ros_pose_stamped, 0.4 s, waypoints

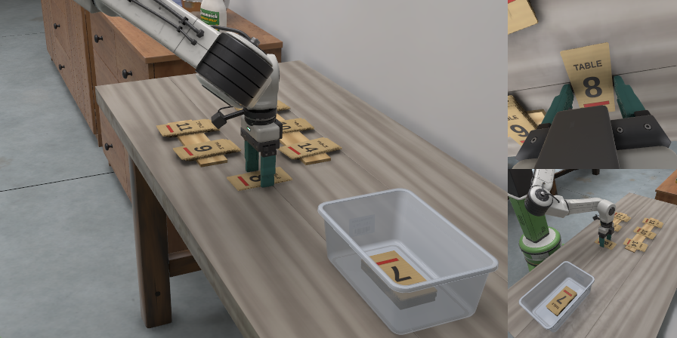R 676 -21 815, 0 0 -100, 0 -100 0, 70. Base. Camera 113 -1283 1498, 36 82 -44, 92 -40 0
pose: {position: {x: 0.6762, y: -0.0207, z: 0.8145}, orientation: {x: -1.000, y: 0.000, z: -0.001, w: 0.000}}
gripper: {position: 0.0699}
base: {forward: 0.0000, left: 0.0000, turn_left: 0.000}

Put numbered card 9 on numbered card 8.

pose: {position: {x: 0.6751, y: -0.0181, z: 0.8185}, orientation: {x: -1.000, y: 0.002, z: 0.001, w: 0.001}}
gripper: {position: 0.0756}
base: {forward: 0.0004, left: -0.0003, turn_left: 0.001}
